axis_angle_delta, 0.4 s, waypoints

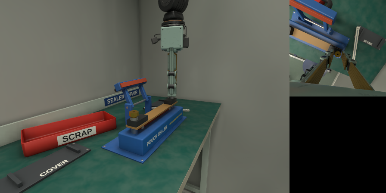R 650 -188 131, 0 0 -100, 29 -96 0, 36. Camera 404 424 257, 52 -82 -23, -85 -53 -3

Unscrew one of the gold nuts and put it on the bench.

gripper: 0.0
